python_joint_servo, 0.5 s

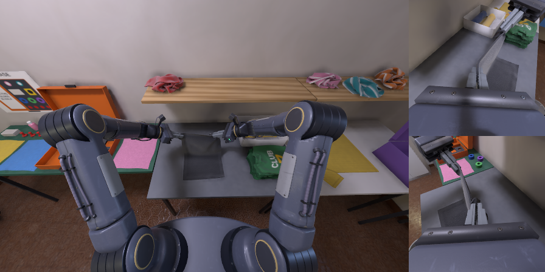R joints -8 43 -16 94 69 49 -125, 573 -60 203, 30 78 -55, 93 -36 0, 4. L joints 4 41 -12 93 62 49 -124, 576 137 194, 35 -74 -57, -90 -43 1, 3. Torso joints 521. Base. Head 0 48. Camera 52 0 774, 67 0 -74, 0 -100 0
right.servo_j([-0.143, 0.756, -0.285, 1.636, 1.200, 0.848, -2.182])
right.gripper.move(0.004)
left.servo_j([0.066, 0.709, -0.204, 1.629, 1.085, 0.858, -2.168])
left.gripper.move(0.003)
torso.move(0.521)
base.move(0.000, 0.000, 0.000)
head.move(0.002, 0.837)

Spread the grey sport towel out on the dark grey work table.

right.servo_j([-0.150, 1.032, -0.314, 1.358, 1.222, 0.677, -2.021])
right.gripper.move(0.000)
left.servo_j([0.058, 0.983, -0.215, 1.371, 1.138, 0.670, -2.058])
left.gripper.move(0.000)
head.move(0.005, 0.836)
